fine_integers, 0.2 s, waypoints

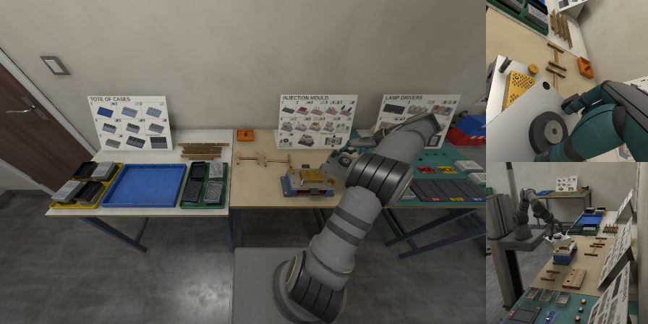R 457 -256 212, 0 0 -100, 61 79 0, 39, tips 15 6 107, 13 77 107, 5 37 63. Base. Head 0 48. Camera 20 157 675, 67 0 -74, 0 -100 0
45651,-25578,21205,10048,29710,-21,3869,1482,577,10688,1333,7734,10682,549,3679,6267,0,0,0,4,8375

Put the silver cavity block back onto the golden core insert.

45862,-22789,21550,7447,30582,74,8060,1498,-3786,8674,1251,11706,8319,549,3599,6216,-14,23,0,23,8393
